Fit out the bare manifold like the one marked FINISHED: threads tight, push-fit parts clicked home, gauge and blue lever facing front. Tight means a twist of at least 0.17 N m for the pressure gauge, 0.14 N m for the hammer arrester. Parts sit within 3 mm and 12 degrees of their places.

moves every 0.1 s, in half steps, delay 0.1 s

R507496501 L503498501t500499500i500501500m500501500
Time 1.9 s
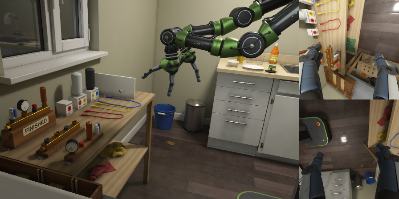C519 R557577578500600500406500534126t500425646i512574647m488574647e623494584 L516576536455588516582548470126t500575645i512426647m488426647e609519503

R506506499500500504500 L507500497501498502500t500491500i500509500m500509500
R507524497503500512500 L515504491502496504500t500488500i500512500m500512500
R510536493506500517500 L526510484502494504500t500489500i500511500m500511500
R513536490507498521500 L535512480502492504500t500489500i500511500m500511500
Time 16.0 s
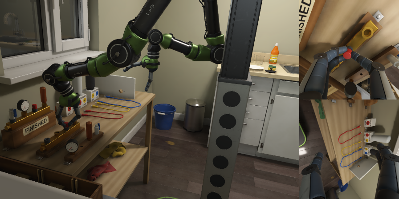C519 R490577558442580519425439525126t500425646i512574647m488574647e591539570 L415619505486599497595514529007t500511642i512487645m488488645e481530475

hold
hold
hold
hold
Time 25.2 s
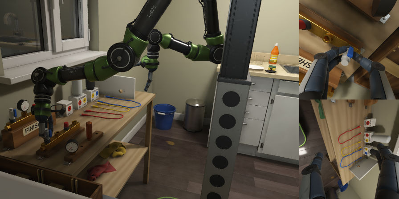C519 R490577558442580519425439525126t500425646i512574647m488574647e591539570 L404618473498599512512512401007t500511642i512487645m488487645e483532468

hold
hold
Lt500485493i500513495m500513495
L500498500t500500499i500501500m500501500
Lt500501500i500499500m500499500
Lt500501500i500499500m500499500
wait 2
Lt500502500i500497500m500498500
Lm500498499
Li500497499
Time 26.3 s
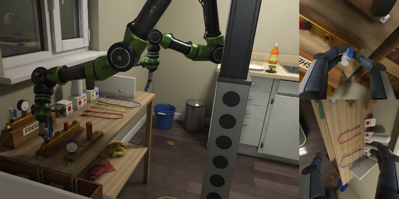C519 R490576558442580519425439525126t500425646i512574647m488574647e592539570 L404618474498599511512512401012t500514643i512486646m488484646e483531468

Lt500500499i500498499
L502488499t500507501i500490500m500493501
L504468498t500509502i500488501m500492501
L512444497t500509503i500492501
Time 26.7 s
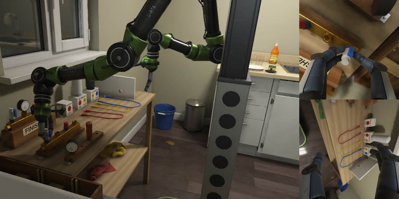C519 R490576558442580519425439525126t500425646i512574647m488574647e592539570 L403618474498599511512512401018t500516642i512481645m488481645e483531468

L525420493502498499500t500506502i500498501
L555424485504494500500t500504501
L596454473506492499500
L626492463506490499500
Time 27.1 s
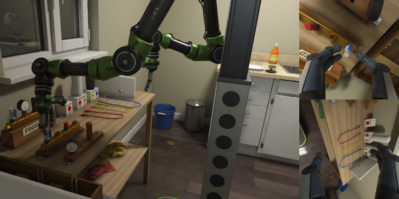C519 R490576558442580519425439525126t500425646i512574647m488574647e592539570 L406607472497599512513512402034t500526645i512473647m488475646e489535467

L640518459508488498500
L620530464506488499500
L584538476506492499500
L547534487
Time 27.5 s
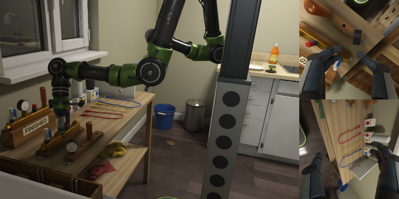C519 R490576558442580519425439525126t500425646i512574647m488574647e592539570 L427608466496599516519516403035t500527645i512474647m488475646e510542462

hold
hold
hold
hold
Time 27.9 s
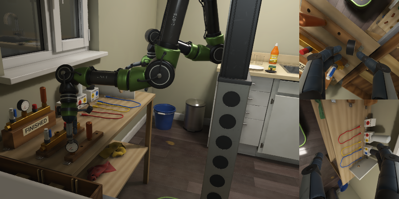C519 R490577558442580519425439525126t500425646i512574647m488574647e591539570 L432612465496598518520518404035t500527645i512474647m488475646e515543461

hold
hold
hold
L502518499
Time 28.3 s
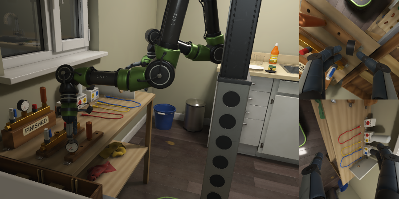C519 R490576558442580519425439525126t500425646i512574647m488574647e591539570 L432612465497598518520518404035t500527645i512474647m488475646e516543461

L502536499t500496500i500504500m500503500
L504548498t500492500i500508500m500507500
L502548499t500491498i500507499m500507499
L502534499t500498500i500503500m500502500
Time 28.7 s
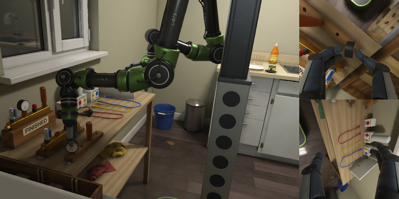C519 R490577558442580519425439525126t500425646i512574647m488574647e591539570 L432617465497598518520518404029t500523645i512477647m488477646e515543461

Lt500496500i500505500m500504500
L503506501
hold
Lt500493498i500506498m500505499
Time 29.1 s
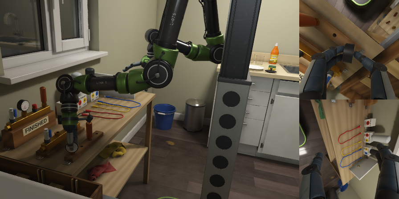C519 R490576558442580519425439525126t500425646i512574647m488574647e591539570 L432621465497598518520518404020t500518645i512482647m488481646e514543461

Lt500481491i500516493m500515494
L502500499t500472484i500523489m500522490
Lt500475487i500521491m500520491
L502488499501500502500t500477488m500520492
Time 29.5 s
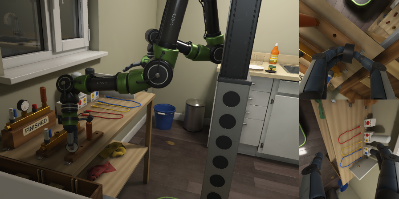C519 R490577558442580519425439525126t500425646i512574647m488574647e591539570 L432621465497598517520518404016t500516644i512483646m488483646e514543461

L502468499t500477488i500521491
L497442503503494503500
L489416514508482503500t500476488i500522491m500521491
L471414533511456504500
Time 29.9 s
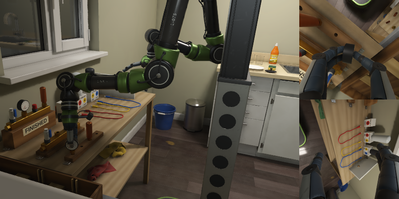C519 R490576558442580519425439525126t500425646i512574647m488574647e591539570 L432617465496598518521519404016t500516644i512483646m488483646e515543461

L450432559514424507500
L429458579512398508500
L419476591510382507500
L419486591506382504500
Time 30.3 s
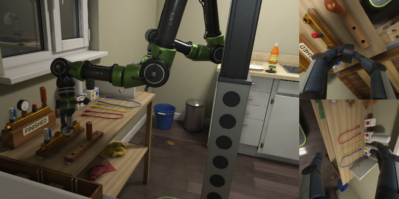C519 R490576558442580519425439525126t500425646i512574647m488574647e591539570 L425606473485597521552526418016t500516644i512483646m488483646e509542462

L427490585503390501500
L443498566499412494500
L461510545496440486500
L478516524497466484500
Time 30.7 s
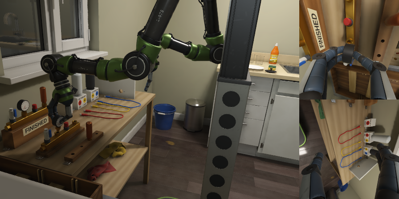C519 R490577558442580519425439525126t500425646i512574647m488574647e591539570 L412605487474596510589528464016t500516644i512483646m488483646e495537467

hold
L499506503499496494500
hold
hold
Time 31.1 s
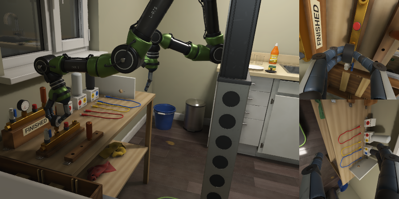C519 R490577558442580519425439525126t500425646i512574647m488574647e592539570 L409607490480598505595521478016t500516644i512483646m488483646e486533470

hold
L502500499501506497500
L500504500499512494500
L500508500499514494500
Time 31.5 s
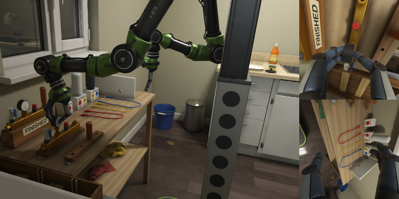C519 R490576558442580519425439525126t500425646i512574647m488574647e592539570 L409607490481598505595520477016t500516644i512483646m488483646e486533470

L500510500
L502512499
L504514498t500477489
L502510499500504500500
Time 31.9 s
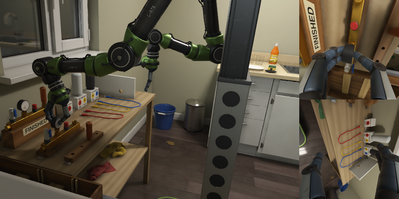C519 R490577558442580519425439525126t500425646i512574647m488574647e592539570 L409609490484599505594517471016t500516644i512483646m488483646e483532471

L502504499500510500500
L504502498500528500500
L504502498500546500500
L502502499500572500500
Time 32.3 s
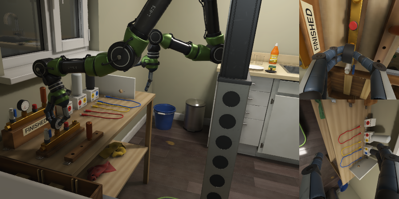C519 R490576558442580519425439525126t500425646i512574647m488574647e592539570 L409610490484598506592517466016t500516644i512483646m488483646e483531471

L501502497498594501500
L501502497498612501500
L501502497498622501500
L501502497498626501500
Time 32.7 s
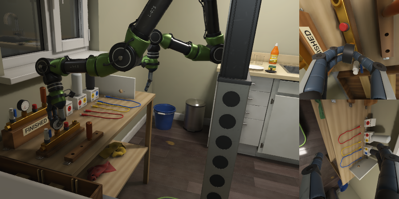C519 R490576558442580519425439525126t500425646i512574647m488574647e592539570 L409610490488598513567518428016t500516644i512483646m488483646e485532472

L501502497498628501500
L501502497498630501500
L502502499498630501500
L502502499498630501500
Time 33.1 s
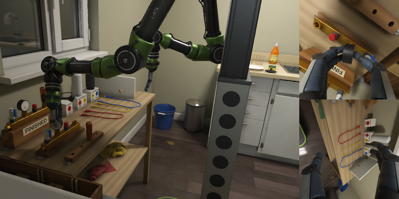C519 R490577558442580519425439525126t500425646i512574647m488574647e591539570 L409610489499598518504518402016t500516644i512483646m488483646e489534471

L502502499498630501500
L502504499498630501500
L503502501498630501500
L503502501500630500500
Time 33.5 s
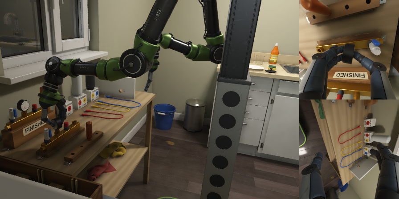C519 R490577558442580519425439525126t500425646i512574647m488574647e592539570 L408610489511598513437517424016t500516644i512483646m488483646e495537470

L503502501501628502500
L503504501501616502500
L503502501501600502500
L502502499501566502500
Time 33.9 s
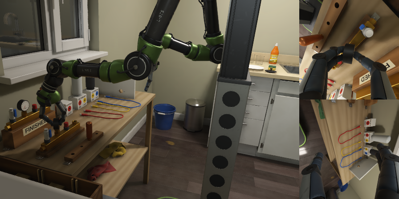C519 R490577558442580519425439525126t500425646i512574647m488574647e592539570 L408610490517598503403518483016t500516644i512484646m488483646e498538468

L502502499501536502500
hold
L504502498
hold
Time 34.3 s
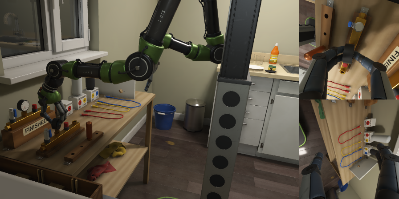C519 R490576558442580519425439525126t500425646i512574647m488574647e592539570 L408610490517599498402517512016t500516644i512484646m488483646e499539467

hold
L504502498500498500500t500488495i500511496m500511496
L504502498500496500500t500501500i500501500m500501500
L504502498500488500500t500501500i500499500m500499500
L503502497500478500500t500502500i500497500m500497500
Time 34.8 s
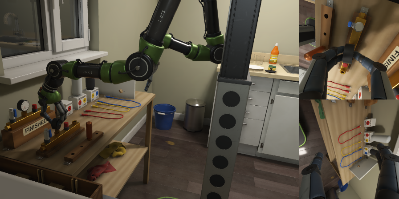C519 R490577558442580519425439525126t500425646i512574647m488574647e591539570 L408610490516599498402517511017t500517644i512483646m488483646e499539467

L503502497500456500500t500503500i500496500m500496500
L503502497500432500500t500508500i500491500m500492500
L505500497500400500500t500519500i500483500m500484500
L505498497500376500500t500517501i500485500
